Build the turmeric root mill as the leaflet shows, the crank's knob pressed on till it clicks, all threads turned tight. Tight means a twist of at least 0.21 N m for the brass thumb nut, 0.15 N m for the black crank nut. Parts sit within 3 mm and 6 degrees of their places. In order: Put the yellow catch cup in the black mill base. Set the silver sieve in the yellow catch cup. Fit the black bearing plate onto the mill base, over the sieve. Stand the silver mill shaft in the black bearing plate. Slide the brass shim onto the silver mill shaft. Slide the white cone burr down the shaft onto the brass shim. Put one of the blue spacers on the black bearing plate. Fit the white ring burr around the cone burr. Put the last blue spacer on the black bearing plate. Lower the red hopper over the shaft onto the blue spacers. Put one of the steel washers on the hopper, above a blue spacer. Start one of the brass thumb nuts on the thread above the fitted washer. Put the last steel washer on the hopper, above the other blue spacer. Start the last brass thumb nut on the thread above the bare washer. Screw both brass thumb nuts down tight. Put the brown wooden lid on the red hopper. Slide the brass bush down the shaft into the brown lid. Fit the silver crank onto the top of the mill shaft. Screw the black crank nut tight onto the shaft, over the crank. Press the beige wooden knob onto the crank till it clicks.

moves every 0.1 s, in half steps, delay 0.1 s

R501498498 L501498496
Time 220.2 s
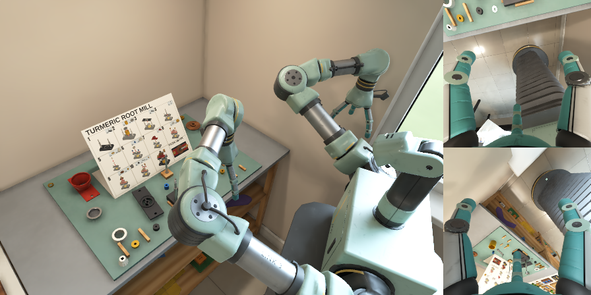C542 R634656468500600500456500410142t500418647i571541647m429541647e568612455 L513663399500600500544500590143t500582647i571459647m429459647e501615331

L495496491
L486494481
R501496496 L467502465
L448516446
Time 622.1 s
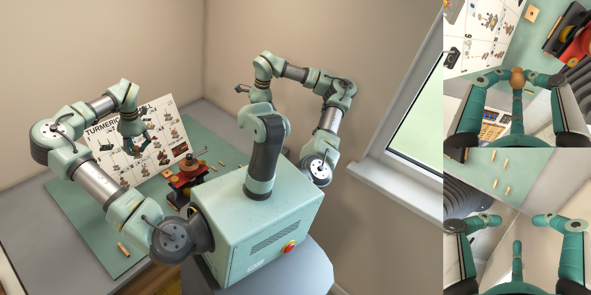C542 R553676497500600500572500570055t500464636i530518637m469518637e619629473 L442683450500600500598500519020t500519645i516491645m486493646e412621383

L658464524500486500500
L658464524500486500500
L656464525499484498500
L656464523499482498500
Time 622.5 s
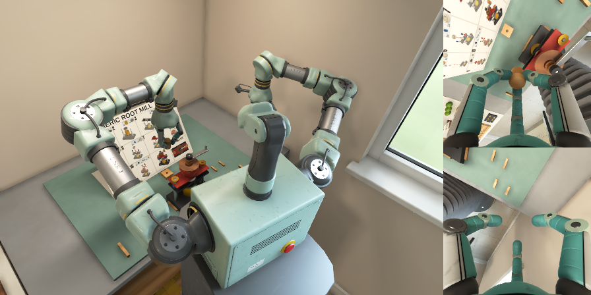C542 R554676497500600500572500570055t500464636i530518637m469518637e619629473 L470677455499600500596501528020t500519645i516491645m486492646e426616397

L645468522501482498500
L630472518
L601482513502494499500
L571490509
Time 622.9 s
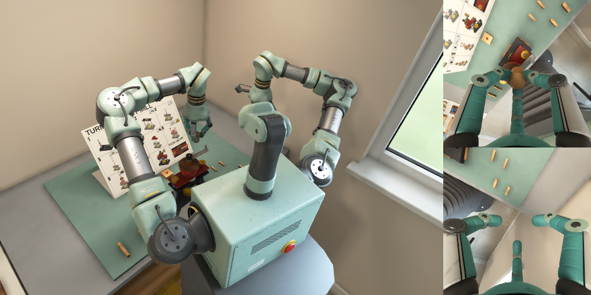C542 R554676497500600500572500570055t500464636i530518637m469518637e618629473 L495672460500600500593500536020t500519645i516491645m486492646e443613409

L541496505
hold
L503498497
hold
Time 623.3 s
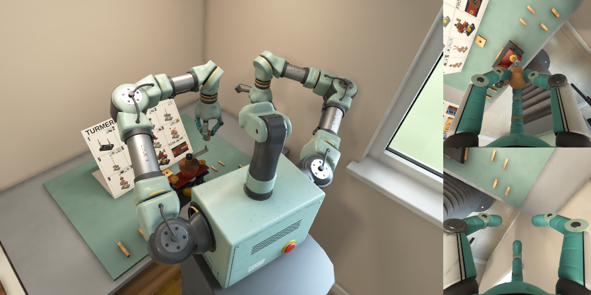C542 R553676497500600500571500570055t500464636i530518637m469518637e618629473 L503672461499600500593501537020t500519645i516491645m486492646e451612413

hold
hold
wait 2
L497498497
hold
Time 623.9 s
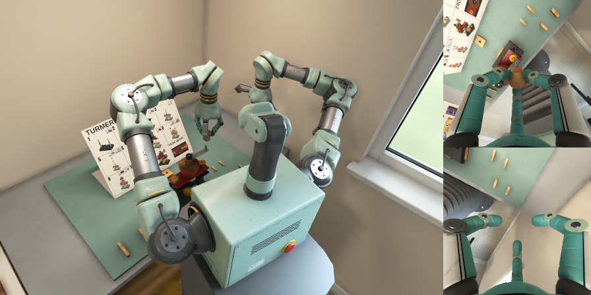C542 R554676497500600500572500570055t500464636i530518637m469518637e618629473 L503672461500600500593500537020t500519645i516491645m486492646e451612413

hold
L497498497
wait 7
L500506494
L500516494
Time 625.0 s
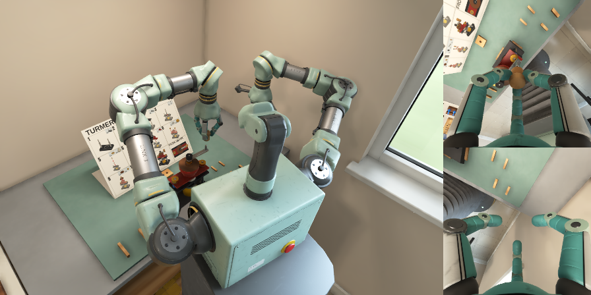C542 R553676497500600500572500570055t500464636i530518637m469518637e618629473 L502672461500600500593500537020t500519645i516491645m486492646e451612413

L498526492
L498530492
L498526492m518510489
L498522494
